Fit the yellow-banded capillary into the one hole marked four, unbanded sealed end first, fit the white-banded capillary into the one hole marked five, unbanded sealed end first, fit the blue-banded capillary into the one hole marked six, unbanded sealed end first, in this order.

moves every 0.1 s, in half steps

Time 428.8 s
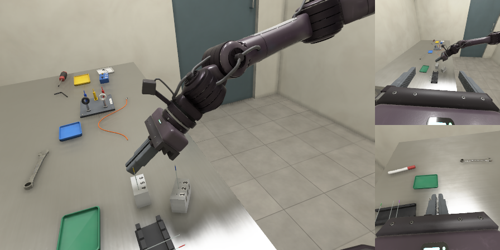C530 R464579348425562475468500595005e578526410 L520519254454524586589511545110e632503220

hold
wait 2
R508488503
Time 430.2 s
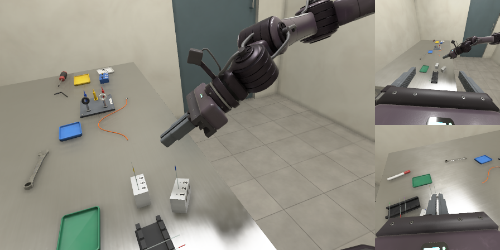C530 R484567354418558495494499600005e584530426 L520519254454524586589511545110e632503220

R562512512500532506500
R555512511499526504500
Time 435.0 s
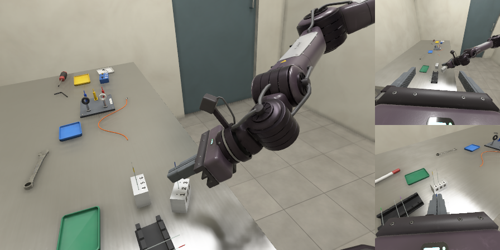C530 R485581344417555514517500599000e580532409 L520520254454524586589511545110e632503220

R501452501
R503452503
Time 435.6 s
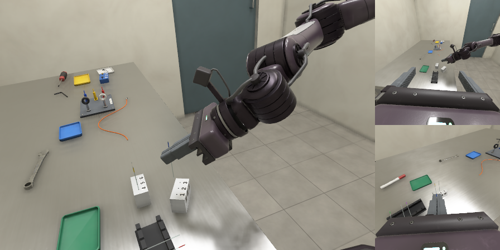C530 R482571345417555508510500600000e580529413 L520520254454524586589511545110e632503220

R484496504500466500500
R486498503499464501500
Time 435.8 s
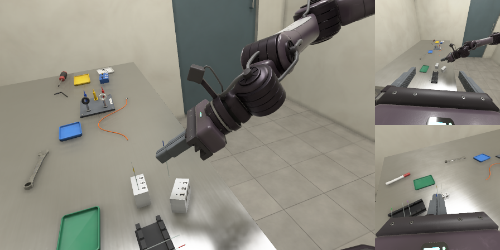C530 R480571345416555498497500600000e580527417 L520520254454524586589511545110e632503220

R484496501499464501500
R486498503500466500500
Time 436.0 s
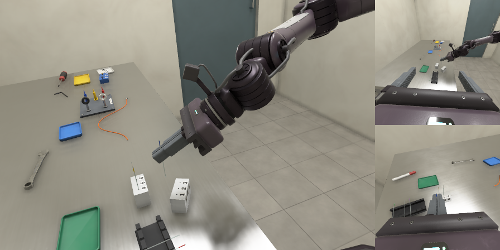C530 R478571345417554486483500599000e580525421 L520519254454524586589511544110e632503220

R489498503500472500500
R491498503500480500500
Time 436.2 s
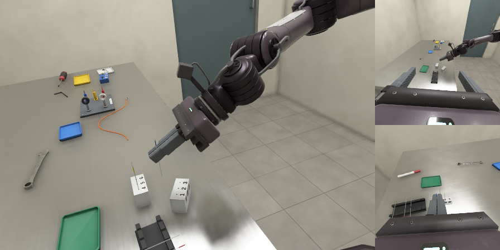C530 R477571345419555477472500596000e580523423 L520519254454524586589511545110e632503220

R496496504500490500500
R500498503500496500500
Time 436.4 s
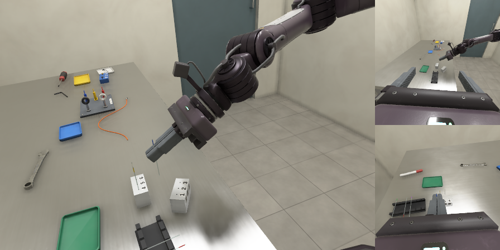C530 R476571346421555474468500595000e580522424 L520520254454524586589511545110e632503220

hold
hold
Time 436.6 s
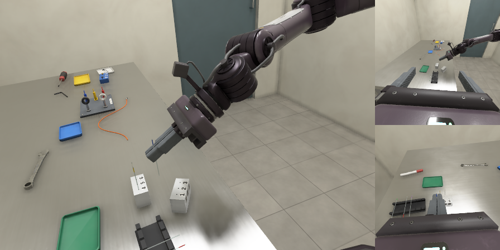C530 R476571346421555473468500595000e580522424 L520520254454524586589511545110e632503220

hold
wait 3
R496498507
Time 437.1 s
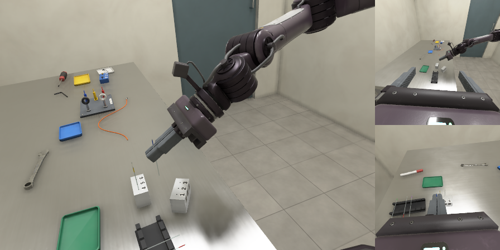C530 R476571346421555473468500595000e580522424 L520520254454524586589511545110e632503220

R490498515
R478498527
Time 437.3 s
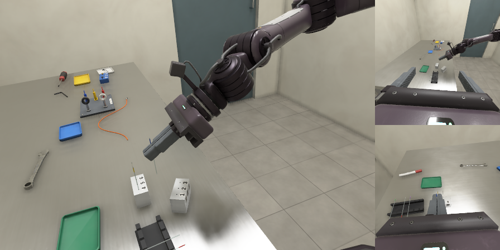C530 R474571348421555473467500595000e580522424 L520520254454524586589511545110e632503220

R468500536499498501500
R466504531
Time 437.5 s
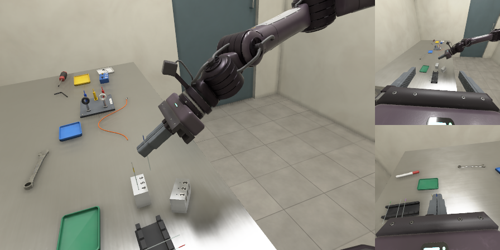C530 R469571352421554472467500594000e580522424 L520520254454524586589511545110e632503220

R467512521
R470518504
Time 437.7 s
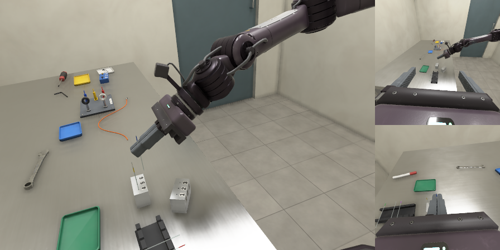C530 R465573353421554472467500594000e579522422 L520519254454524586589511545110e632503220

R473520495
R483514494
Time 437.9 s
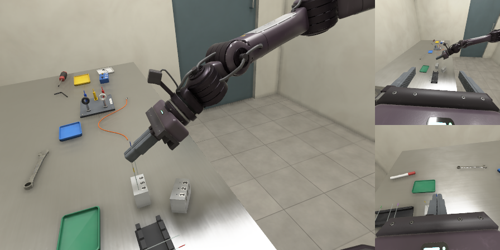C530 R462575352421554472466500594000e578522418 L520520254454524586589511545110e632503220

R493510498
R499504501
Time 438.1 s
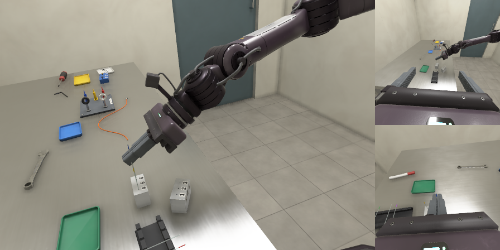C530 R461576352421554472467500594000e578523416 L520520254454524586589511545110e632503220

R501500501
hold
hold
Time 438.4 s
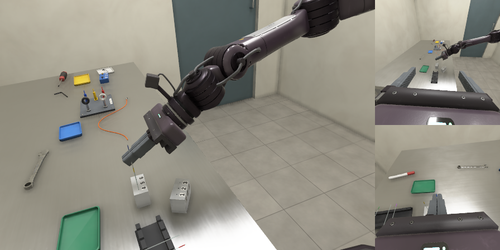C530 R461577352421554472467500594000e578523415 L520519254454524586589511545110e633503220

hold
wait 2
R503500503
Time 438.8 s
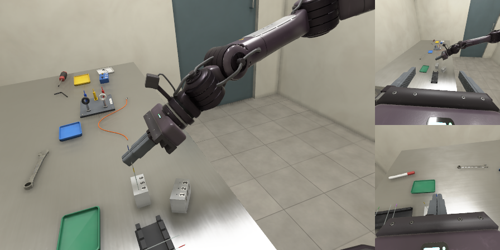C530 R461577352421554472467500594000e578523415 L520520254454524586589511545110e632503220

R503502503
R503502500
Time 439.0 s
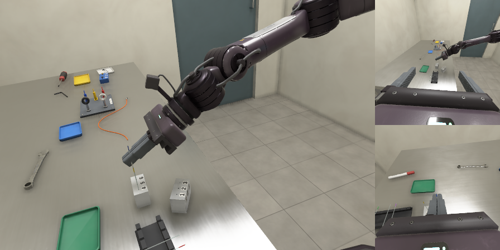C530 R461577352421554472467500594000e578523415 L520520254454524586589511545110e632503220

R503500500
R504500501
